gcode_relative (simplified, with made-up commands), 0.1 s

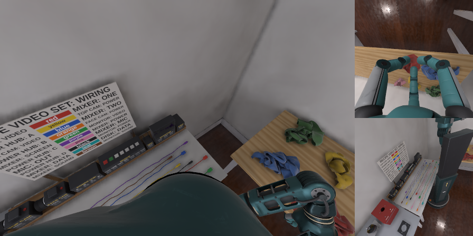R 174 -428 258, -5 -31 -95, 96 24 -13, 19, tips 0 -18 152, 15 9 152, -15 9 152. Base. Head 13 53. Camera 103 16 879, 58 13 -80, 22 -98 0

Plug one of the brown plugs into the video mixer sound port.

G91 G1 X0.0 Y0.0 Z0.0 A0.0 B0.0 C0.0 S18.9
M100 (base) -0.6 0.0 0.9
